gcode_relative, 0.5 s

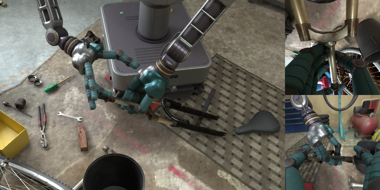R 481 -267 437, 69 71 -16, 70 -71 -7, 162, tips 0 -97 232, 37 159 211, 0 93 235, -37 163 207. L 539 -220 298, 8 -51 -86, 99 -3 10, 0, tips 0 12 231, 37 -6 235, 0 -11 235, -37 -1 232. Camera 1372 -420 1402, -62 18 -76, 20 98 7

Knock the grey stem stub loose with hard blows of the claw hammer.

T1 G91 G1 X-29.5 Y-45.0 Z23.8 A0.0 B0.7 C-0.6 S174.0
T1 M100 (thumb) 0.0 -5.9 0.1
T1 M100 (index) 0.0 -1.7 1.1
T1 M100 (middle) 0.0 5.4 0.4
T1 M100 (ring) 0.0 1.7 -1.6
T2 G91 G1 X0.0 Y0.0 Z0.0 A0.0 B0.0 C0.0 S0.2
